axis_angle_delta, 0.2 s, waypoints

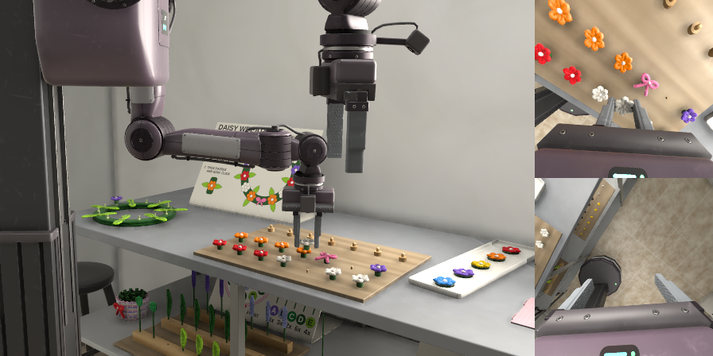R 393 -329 330, 0 0 -100, 0 -100 0, 110. L 422 146 68, 0 0 -100, 99 -16 0, 32. Base. Camera 236 -1038 434, 8 98 -18, 100 -8 1

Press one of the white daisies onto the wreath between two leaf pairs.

right position: 0.0 0.0 0.0; rotation: -0.85 -0.53 -0.02 0.1
left position: -0.2 5.2 0.0; rotation: 0.23 0.30 0.92 0.3; gripper: 2.6
base: 0.0 0.0 0.0
